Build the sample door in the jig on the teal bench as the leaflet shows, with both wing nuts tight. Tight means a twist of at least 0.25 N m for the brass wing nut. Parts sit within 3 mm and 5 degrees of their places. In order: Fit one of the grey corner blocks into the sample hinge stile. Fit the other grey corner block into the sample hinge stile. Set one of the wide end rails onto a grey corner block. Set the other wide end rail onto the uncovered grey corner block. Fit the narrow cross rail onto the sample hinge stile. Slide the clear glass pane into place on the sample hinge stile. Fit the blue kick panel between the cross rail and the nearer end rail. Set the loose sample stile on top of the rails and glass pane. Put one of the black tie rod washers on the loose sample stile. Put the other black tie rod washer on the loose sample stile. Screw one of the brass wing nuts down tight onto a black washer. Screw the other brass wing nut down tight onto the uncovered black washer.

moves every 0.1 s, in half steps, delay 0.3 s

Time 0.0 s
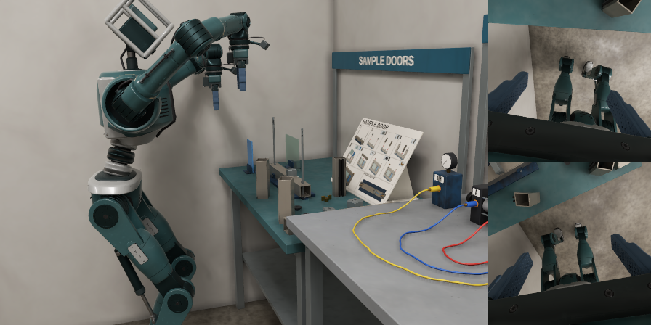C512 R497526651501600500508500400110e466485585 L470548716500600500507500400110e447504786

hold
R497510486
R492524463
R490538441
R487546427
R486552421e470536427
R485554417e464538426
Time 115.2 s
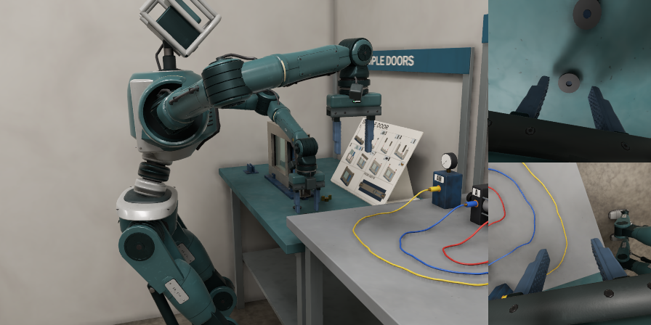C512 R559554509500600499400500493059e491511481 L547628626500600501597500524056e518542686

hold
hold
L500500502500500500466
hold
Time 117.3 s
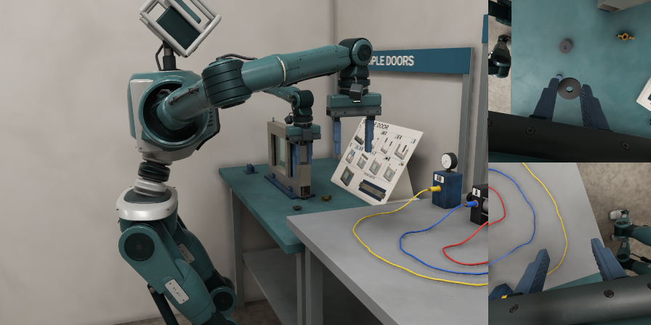C512 R559554509500600500400500493059e491511481 L546588644500600501597500524031e509521705

L499408566
L500422578
L498442590
L498470598
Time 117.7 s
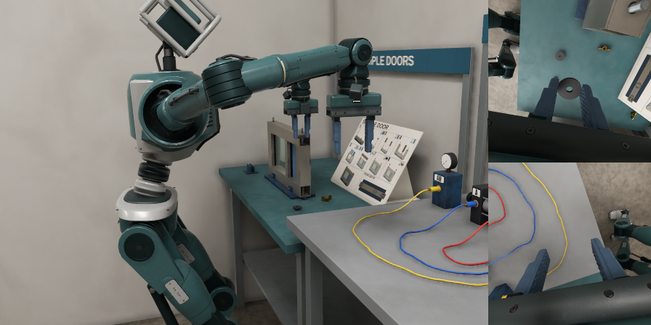C512 R559554509500600500400500493059e491511481 L546568656500600501597500524031e500512713

L498498600
L498516586
L499518564500500500500e468512523
L500510537
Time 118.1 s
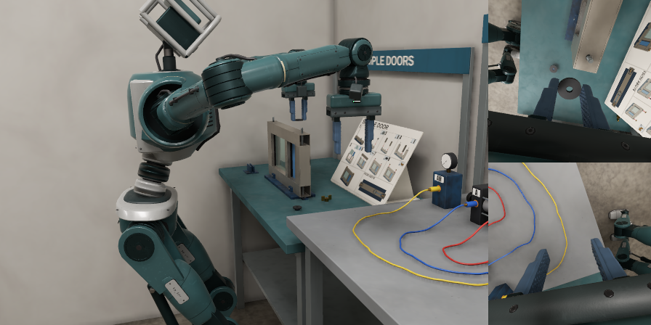C512 R559554509500600500400500493059e491511481 L546557675500600500597500524031e490511721

L501502514500500500500
hold
hold
L514504487
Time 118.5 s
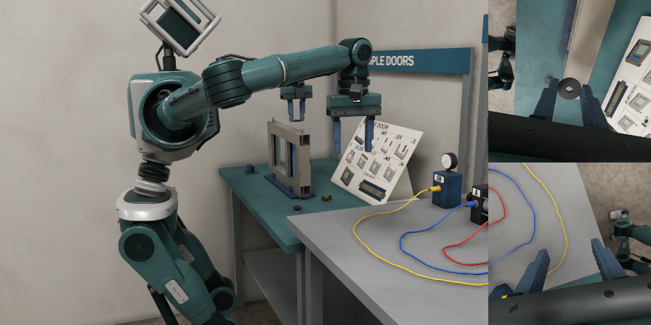C512 R559554509500600499400500493059e491511481 L546560686500600500597500524031e483514726

L525510474502500500500
L525516474
L514520487
L505520497
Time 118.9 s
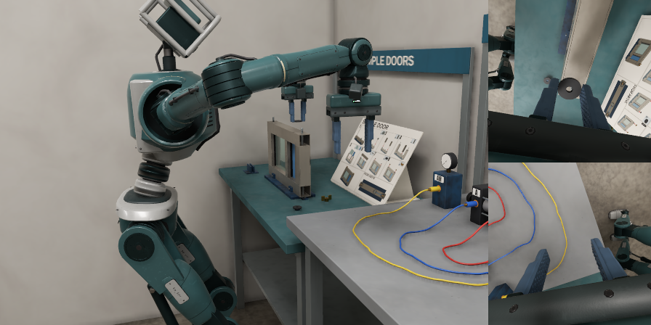C512 R559554509500600499400500493059e491511481 L547560686500600500597500524031e484514725

L500518500
L500516500
L500516500
L500518500
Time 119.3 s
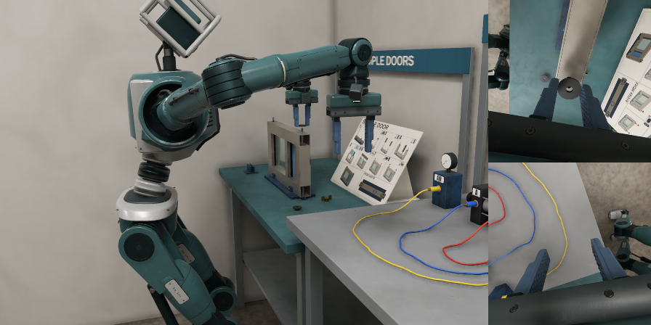C512 R559554509500600499400500493059e491511481 L550565682500600501597500524031e488514723

L500522500
L500520500
L500514500
L500508498
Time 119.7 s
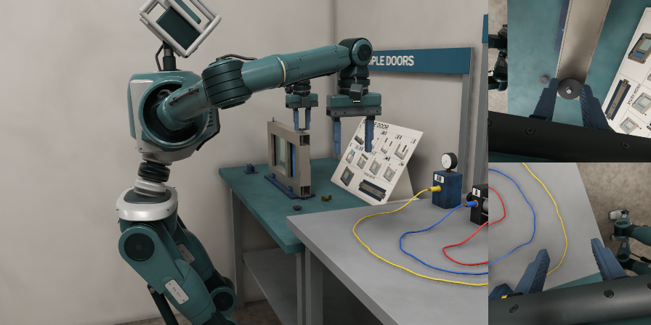C512 R559554509500600499400500493059e491511481 L550568682500600501597500524031e488516723

hold
hold
hold
L500502500500500500525
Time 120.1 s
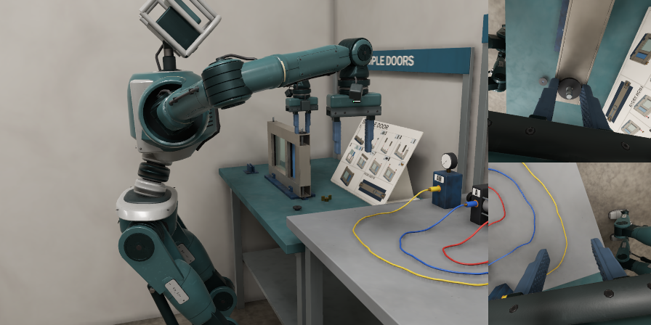C512 R559554509500600499400500493059e491511481 L550571682500600501597500524031e488517724

hold
hold
hold
hold
hold
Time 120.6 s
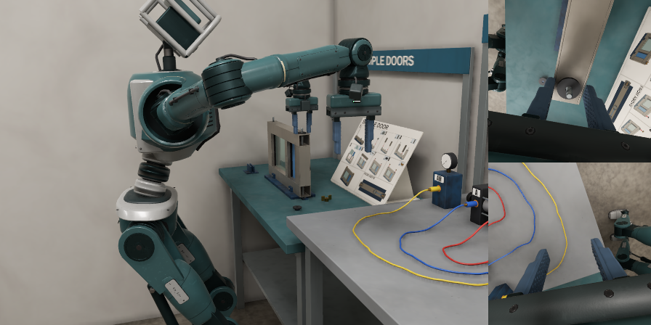C512 R559554509500600499400500493059e491511481 L550571682500600501597500524045e488517724

L500494500
L500466500
L499440496
L493432469e507466486
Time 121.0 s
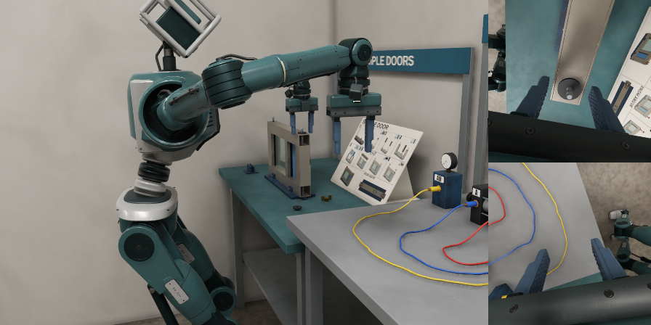C512 R559554509500600499400500493059e491511481 L550571682500600501597500524056e488517724

L485448440
L479482419
L477520411
L480558424
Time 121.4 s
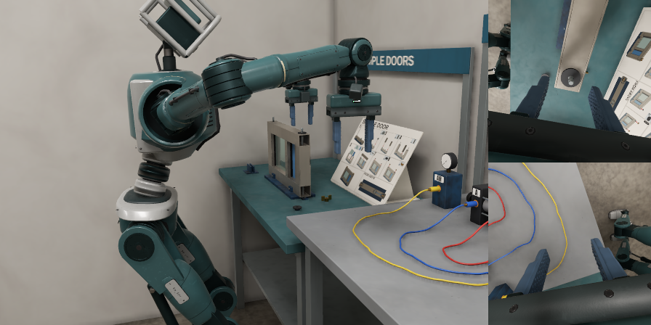C512 R559554509500600499400500493059e491511481 L550561680500600501597500524056e489513722

L485584440
L489600455e526528486
L491604465498500500500e524532487
L492606473e520536490
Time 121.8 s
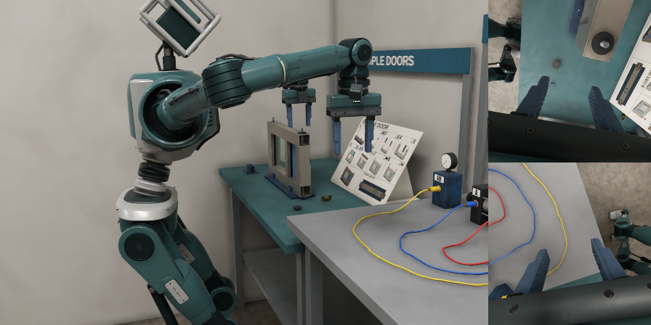C512 R559554509500600499400500493059e491511481 L546562665500600501597500524056e495511717

L493606477
L495606477
L493608475
L495604477
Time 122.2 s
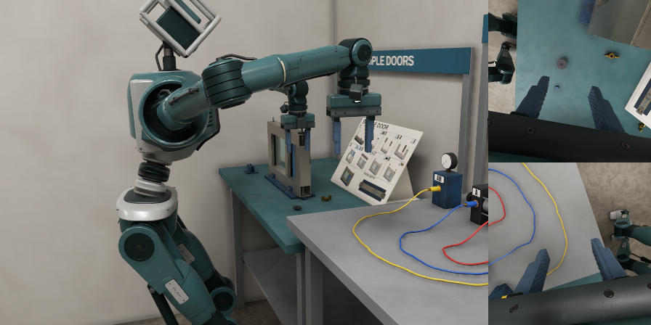C512 R559554509500600499400500493059e491511481 L543585655500600501597500524056e500518714

L494596479
L497572484
L498552488
L499526494
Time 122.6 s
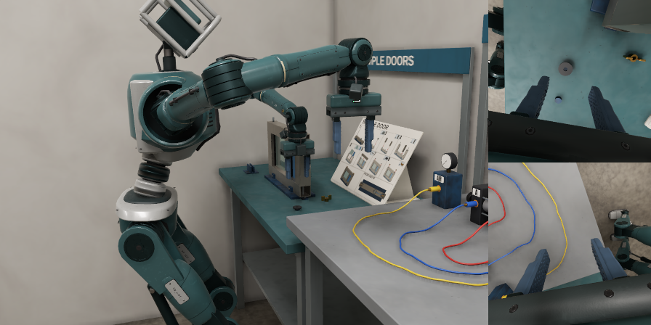C512 R559554509500600499400500493059e491511481 L542608650499600501597501524056e505529710

hold
L500500500
hold
L500504500
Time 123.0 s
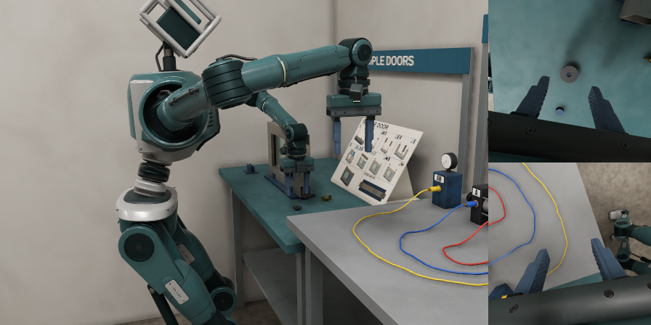C512 R559554509500600499400500493059e491511481 L541619647499600501597500524056e508535707

L500522500
L498542498e506514491
L498550498498500500500
L500544500
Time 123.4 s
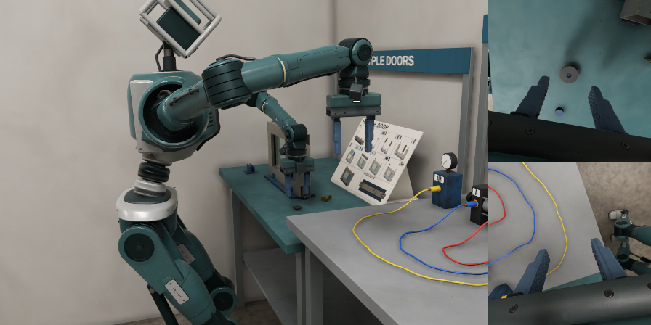C512 R559554509500600499400500493059e491511481 L541620647500600500597500524056e508535707

L500534500
L500522500
L500512500
hold
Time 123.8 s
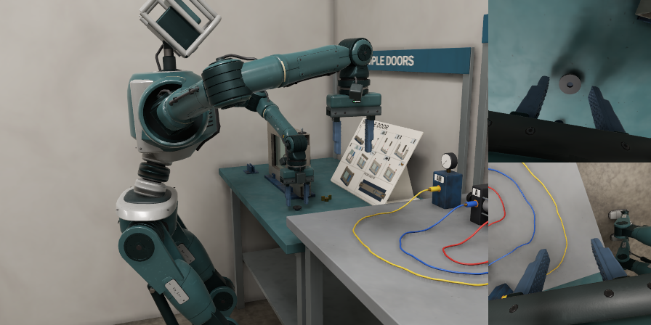C512 R559554509500600499400500493059e491511481 L541629647499600500597501524056e509539705

hold
hold
L500498500500500500466
hold
hold
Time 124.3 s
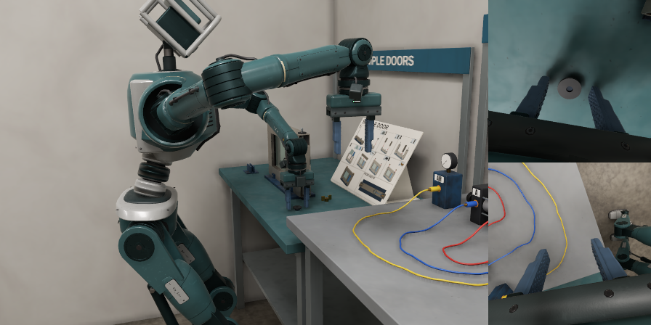C512 R559554509500600499400500493059e491511481 L541632647499600500597501524056e509541705

hold
hold
hold
L500484500
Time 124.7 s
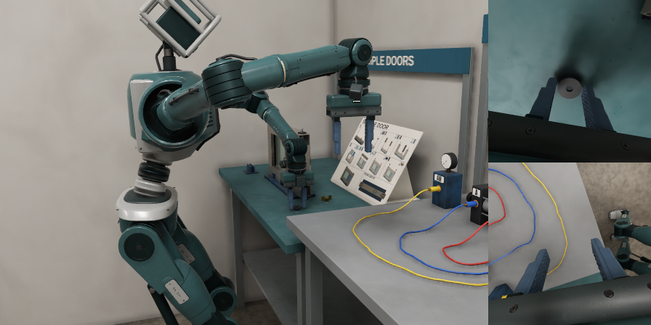C512 R559554509500600499400500493059e491511481 L541632647499600500597501524036e509541705

L500452500
L496422509
L486404523
L478398533
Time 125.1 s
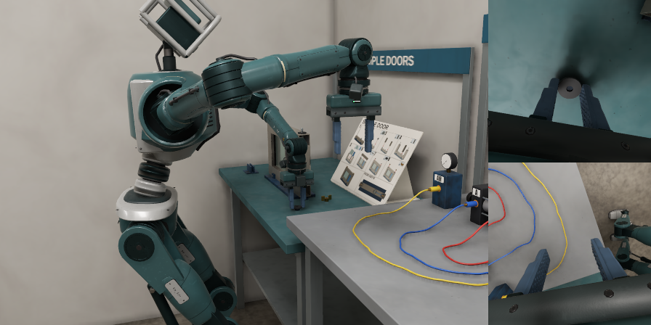C512 R559554509500600499400500493059e491511481 L541631647499600500597501524031e509540705

L473398538e458444543
L474400540
L474400540
L474400542
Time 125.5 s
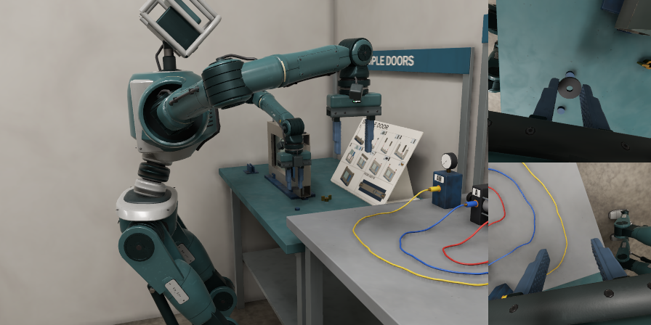C512 R559554509500600499400500493059e491511481 L539612651500600499597500524031e503531712

L474400540
L472398541
L474400540
L474402542e449472521
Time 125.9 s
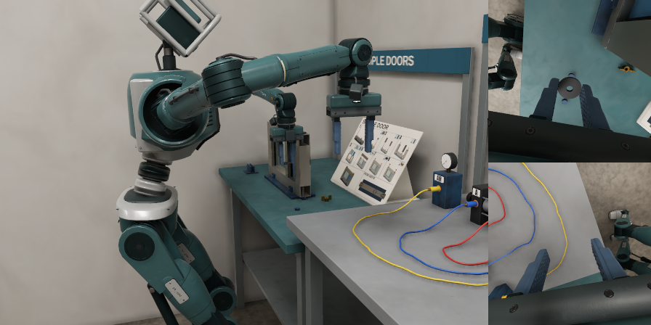C512 R559554509500600499400500493059e491511481 L533591660500600499597500524031e493521721

L474400542e449470519
L475402546e452478516
L477406556
L480418570
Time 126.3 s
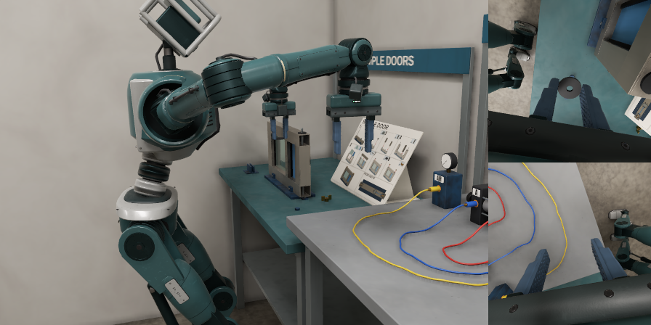C512 R559554509500600500400500493059e491511481 L528573667500600499597500524031e481516728

L485434585
L492456598
L498480607
L503500612
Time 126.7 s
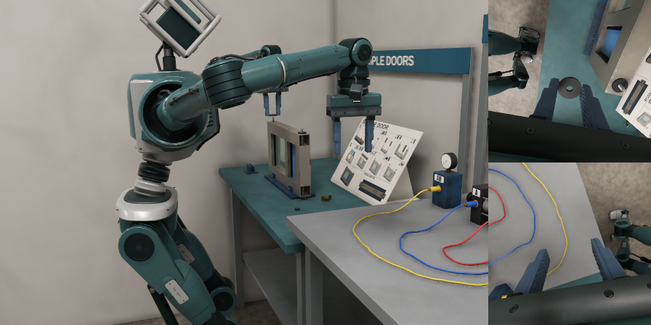C512 R559554509500600500400500493059e491511481 L523551680500600499597500524031e471513731

L505514611
L509522611
L509524611
L509526611
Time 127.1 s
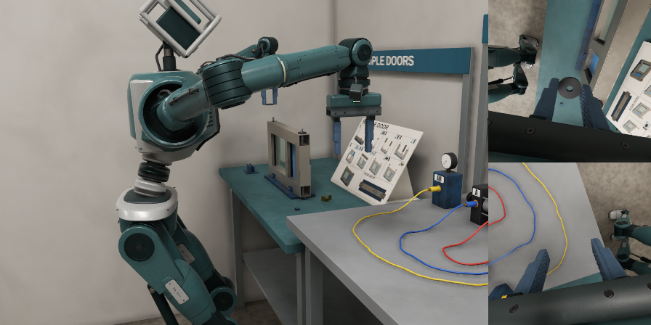C512 R559554509500600500400500493059e491511481 L522545701500600499597500524031e461518735

L509526611
L511526612
L511526610
L509526612e508496498
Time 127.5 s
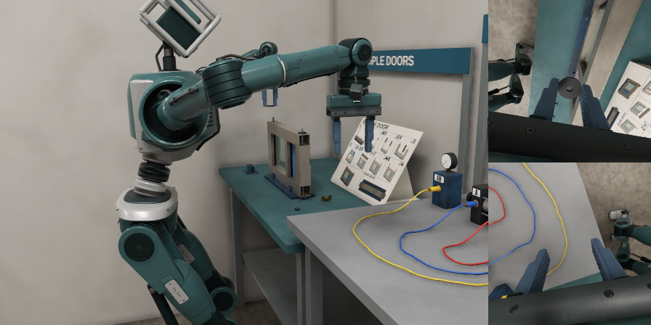C512 R559554509500600500400500493059e491511481 L523550724500600499597501524031e456523737

L509526612e516488497
L508524609
L509522602
L508520586
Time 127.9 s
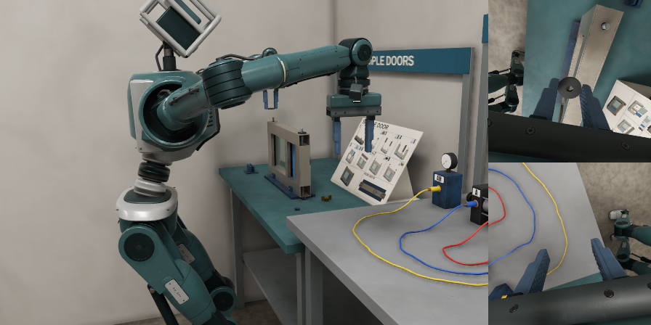C512 R559554509500600499400500493059e491511481 L525555747499600498597501524031e456524737

L505514564
L502508538
L502504518
hold
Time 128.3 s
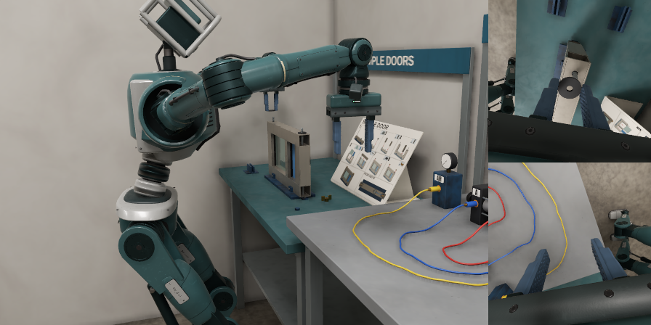C512 R559554509500600499400500493059e491511481 L527559765500600498597501524031e462522736

hold
hold
L506504480
L509508463
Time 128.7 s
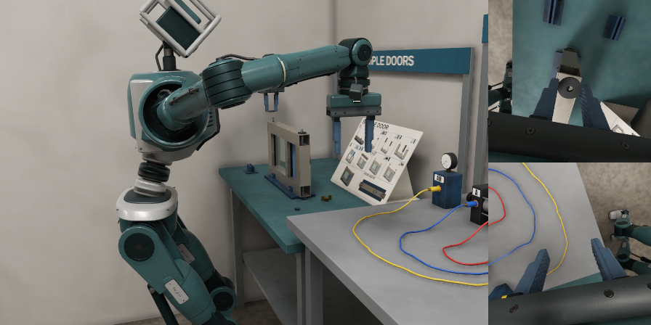C512 R559554509500600499400500493059e491511481 L527560772500600499597500524031e465521735

L508514468
L503518483
L501520496
L502518500
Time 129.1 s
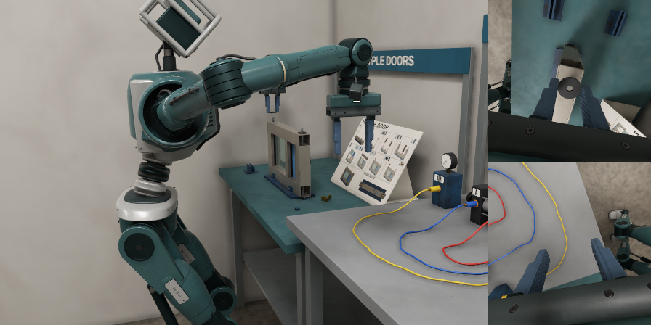C512 R559554509500600499400500493059e491511481 L528561769500600500597500524031e464522735

L500516500
L500514500
L500518500
L500522500502500500500
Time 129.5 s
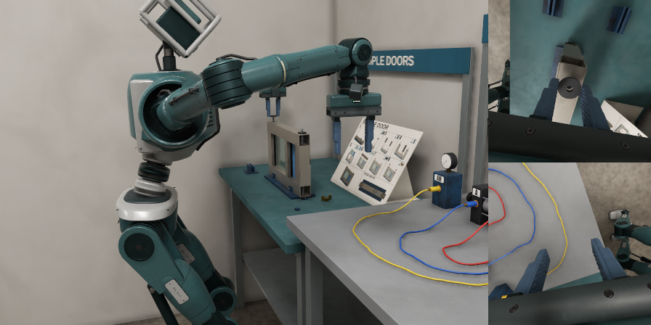C512 R559554509500600499400500493059e491511481 L529565767500600499597501524031e462523736

L498520500
L500514500
L500508500
hold
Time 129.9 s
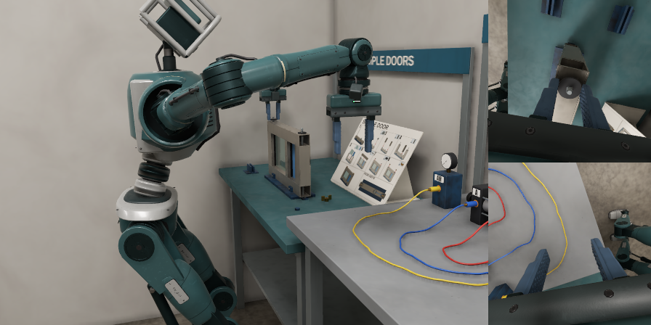C512 R559554509500600499400500493059e491511481 L529569766500600500597500524031e462524736

L500500500
hold
L500500500500500500523
hold
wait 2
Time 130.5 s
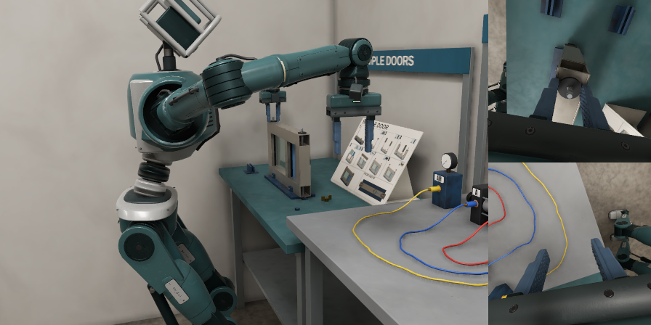C512 R559554509500600499400500493059e491511481 L529571767500600500597500524031e461525736

hold
hold
L500496500
L500470500
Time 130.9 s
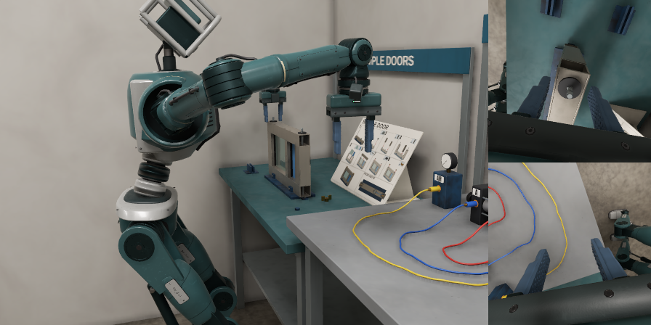C512 R559554509500600499400500493059e491511481 L529571767500600500597500524054e461525736

L501440494
L500432469
L498442439
L494466413
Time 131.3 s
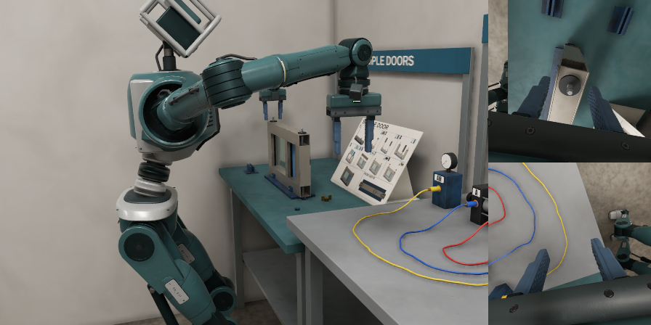C512 R559554509500600499400500493059e491511481 L529567767500600500597500524054e461524736

L493484399
L492496393
L493498389
L493498387e492496500
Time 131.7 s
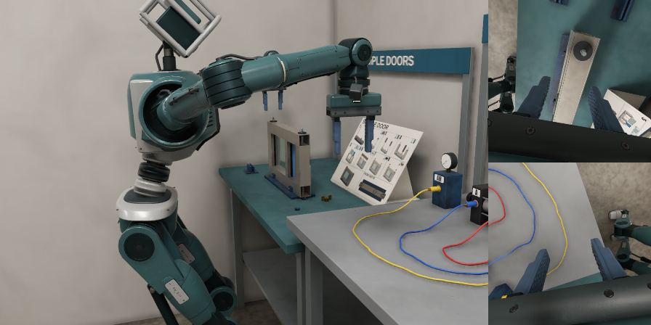C512 R559554509500600499400500493059e491511481 L528557753500600501597500524054e459523736

L493498389e502492500
L494496391e510492498
L493498387e514488497
L493498389
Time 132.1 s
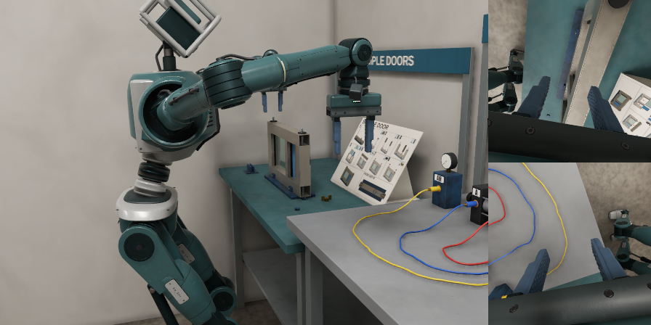C512 R559554509500600499400500493059e491511481 L526556730500600501597500524054e455524737

L493496389
L492496391
L494498391
L494498393
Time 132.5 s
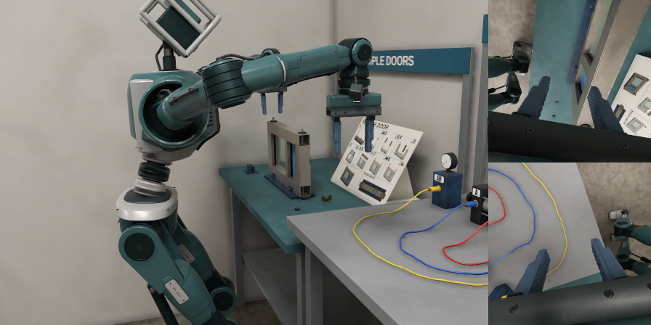C512 R559554509500600499400500493059e491511481 L525555710500600501597500524054e458522736

L494498403e545468480
L494498424
L497498446
L498498472
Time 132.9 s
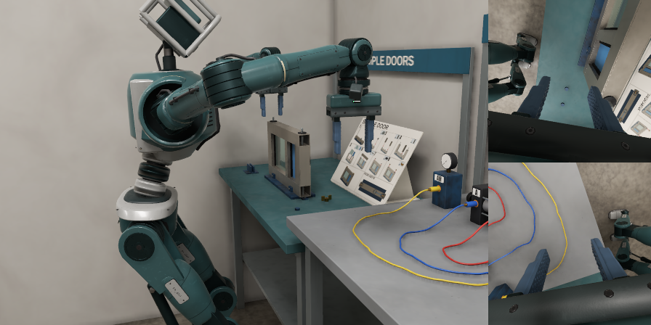C512 R559554509500600499400500493059e491511481 L523554685500600501597500524054e467517734

L500500490
hold
hold
B500500502
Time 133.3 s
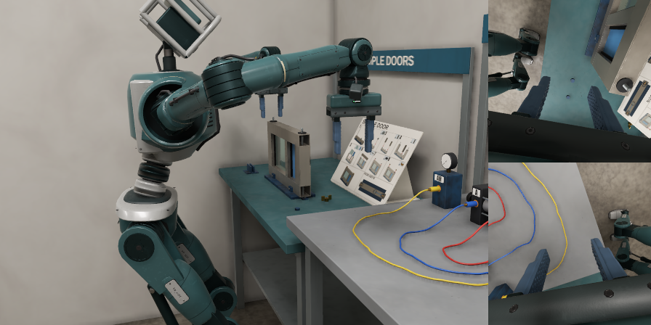C512 R559554509500600499400500493059e491511481 L522554676500600501597500524054e473513730

B501501508
B502502518
B503503528
B504503537
B504504545
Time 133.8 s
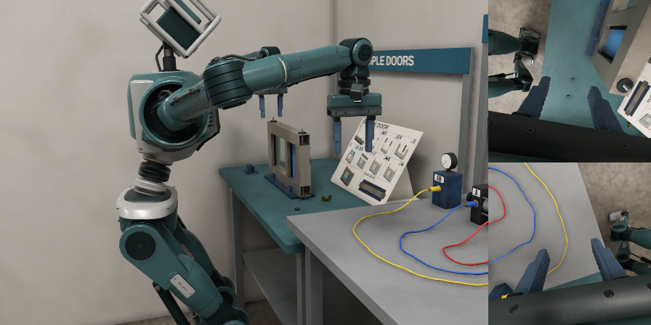C512 R560554510500600500400500492059e492511481 L522554677500600501597500525054e472513731

B505505553
B506506560
B507507567
B507508573
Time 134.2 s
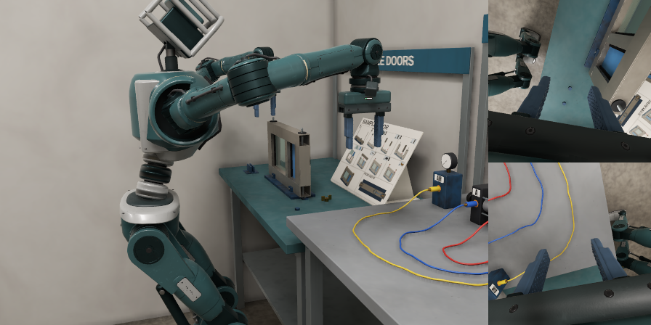C512 R568554522500600499401500484059e505511489 L516554685500600501594500533054e460513735

B507508577
B508508581
B508508583
B508508585
